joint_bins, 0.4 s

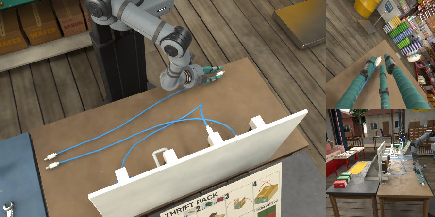R joints 54 -87 99 94 -25 -87 103, 378 283 33, 3 91 -42, 0 42 91, 33. Torso joints 914. Base. Camera 987 -415 1201, -42 28 -86, 53 85 1

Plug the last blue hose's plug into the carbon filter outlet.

124 128 134 120 132 128 130 65 128 128 128 128
